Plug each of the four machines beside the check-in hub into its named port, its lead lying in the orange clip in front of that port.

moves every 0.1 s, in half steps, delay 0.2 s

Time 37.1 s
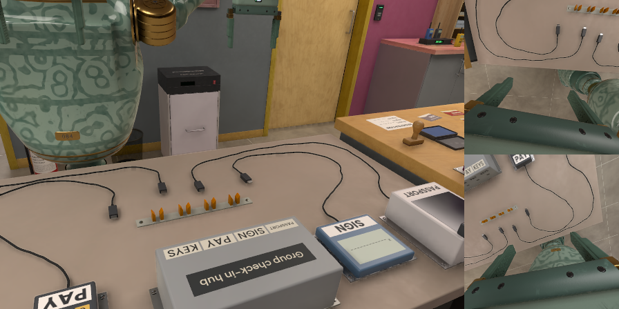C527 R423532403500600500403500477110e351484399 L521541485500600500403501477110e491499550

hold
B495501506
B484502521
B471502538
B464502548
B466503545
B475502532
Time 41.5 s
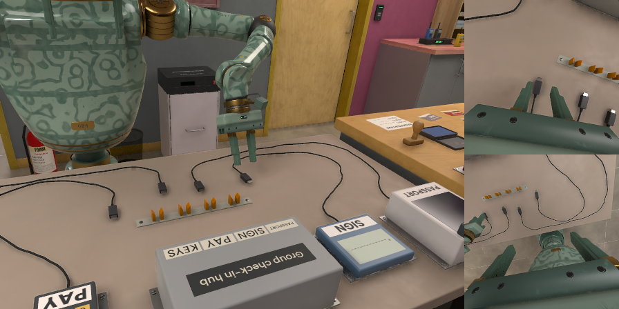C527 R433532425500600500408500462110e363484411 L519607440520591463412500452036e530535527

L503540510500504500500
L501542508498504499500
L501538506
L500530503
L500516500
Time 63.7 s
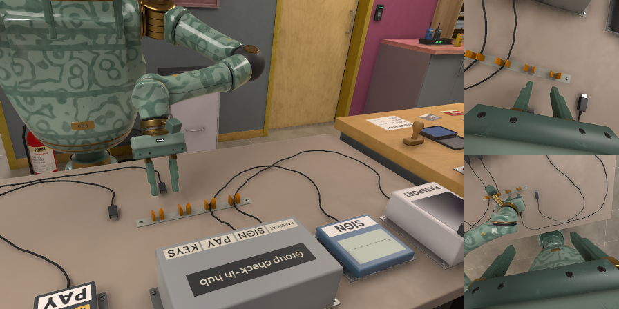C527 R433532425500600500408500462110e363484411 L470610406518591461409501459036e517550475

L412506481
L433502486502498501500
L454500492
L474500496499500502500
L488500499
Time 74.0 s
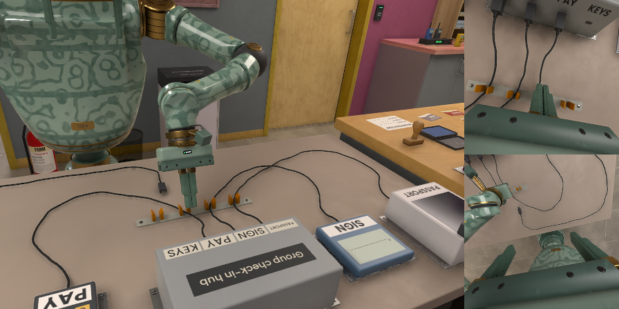C527 R433532425500600500408500462110e363484411 L488610397517590461408500461016e519548478

L445506583500504500500
L441510581503504500500
L444512573503506500500e500508507
L456510557e497506500
L469506539500502500500
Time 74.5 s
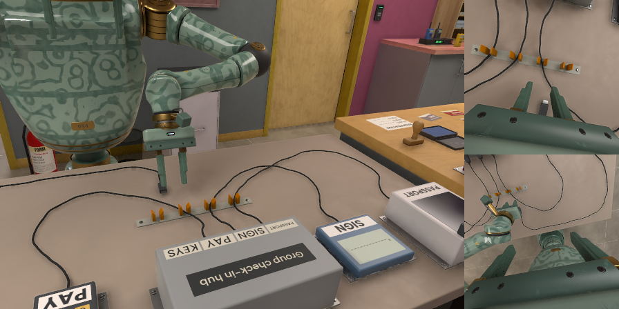C527 R433532425500600500408500462110e363484411 L475609416515591460407500464036e522549484

L482504521
L493500510
L496500505
hold
hold
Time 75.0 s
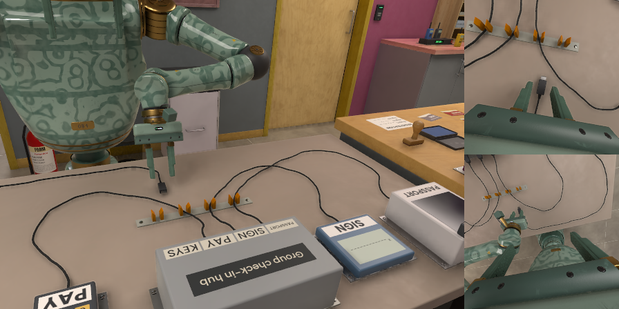C527 R433532425500600500408500462110e363484411 L468611426515591460406500466036e522551484

hold
L498516499500502500500
L496532499
L497534500
L498528499
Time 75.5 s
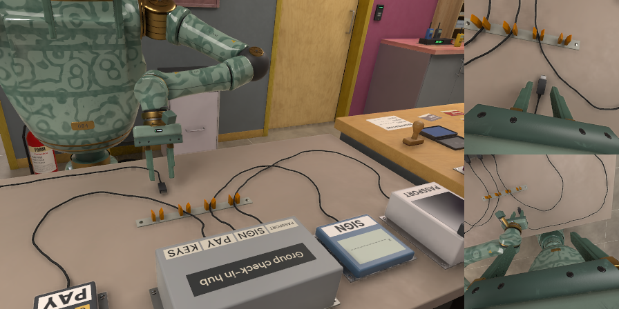C527 R433532425500600500408500462110e363484411 L467614426514591460406500467036e521552484

L499518502
L499506502
hold
L499502502502500501464
hold
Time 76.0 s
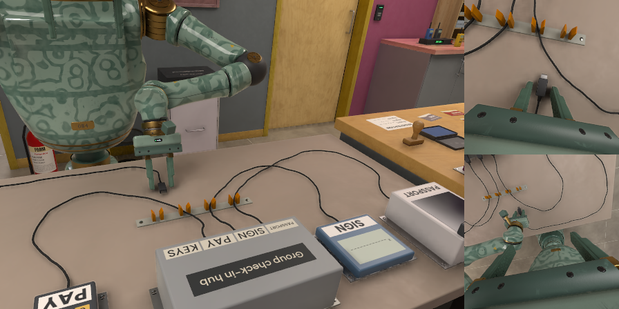C527 R433532425500600500408500462110e363484411 L467619426514591460405501467036e520555485

hold
hold
hold
hold
L498502499499502502500
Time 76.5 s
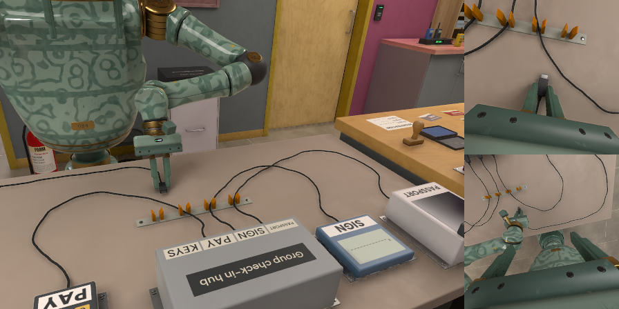C527 R433532425500600500408500462110e363484411 L467619426514591461406501467017e520555485

hold
hold
L500478497500498500500
L501458486500496500500
L502458452500494500500
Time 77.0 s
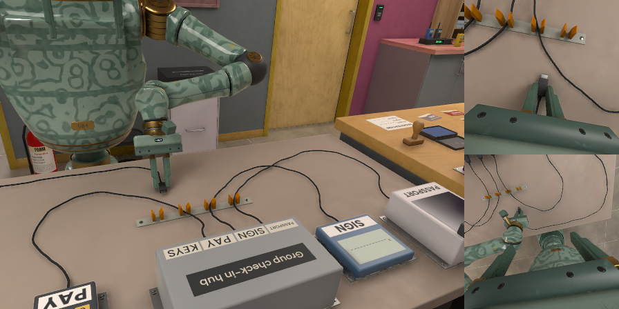C527 R433532425500600500408500462110e363484411 L467618426514591460405500468017e520555485

L505470418500494500500
L508482397500494500500
L510492391498494499500
L516498393497496500500e467494447
L522498402497498500500
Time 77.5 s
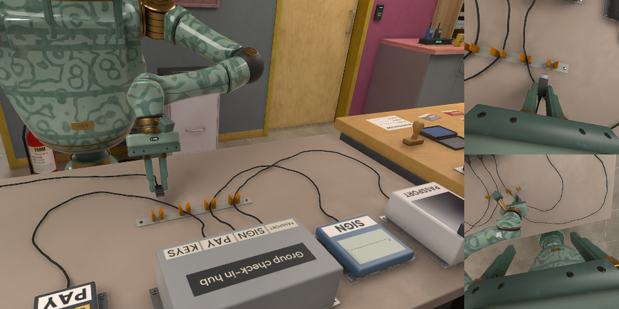C527 R433532425500600500408500462110e363484411 L469610407516591462407500463017e517551475

L522498425
L518498449
L510500473
L504500491
L501500498
